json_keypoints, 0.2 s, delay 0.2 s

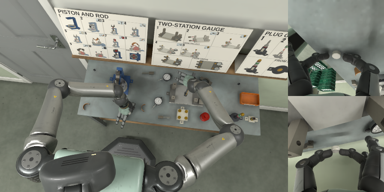R 666 -388 73, 53 -2 -85, 15 99 7, 14, tips 0 -17 130, 23 78 144, 0 15 131, -23 78 145. L 396 -23 3, -16 -18 -97, 87 -50 -5, 30, tips 0 25 129, 23 -103 129, 0 -23 131, -23 -103 129. Base. Camera 165 -145 1307, 27 3 -96, 12 -99 0
{"right": {"points": [602.4, -385.7, 175.2, 663.3, -404.4, 72.0, 668.4, -370.8, 74.6], "thumb": [0.0, -17.1, 129.5], "index": [23.0, 78.4, 144.5], "middle": [0.0, 14.7, 131.0], "ring": [-23.0, 78.0, 145.2]}, "left": {"points": [414.9, -1.9, 119.2, 417.4, -35.5, 1.3, 374.0, -10.5, 3.9], "thumb": [0.0, 24.7, 129.1], "index": [23.0, -102.9, 128.8], "middle": [0.0, -23.2, 130.5], "ring": [-23.0, -102.9, 128.8]}, "base": [0.0, 0.0, 0.000]}

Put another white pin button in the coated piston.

{"right": {"points": [602.4, -385.8, 175.1, 664.4, -397.8, 72.5, 667.4, -377.7, 74.0], "thumb": [0.0, -3.6, 121.0], "index": [23.0, 78.1, 144.6], "middle": [0.0, -5.3, 118.1], "ring": [-23.0, 78.4, 144.8]}, "left": {"points": [414.6, -2.0, 121.6, 417.1, -35.6, 3.7, 373.8, -10.7, 6.3], "thumb": [0.0, 25.0, 129.1], "index": [23.0, -103.3, 129.2], "middle": [0.0, -23.3, 130.6], "ring": [-23.0, -103.3, 129.2]}, "base": [-0.1, -0.1, 0.000]}
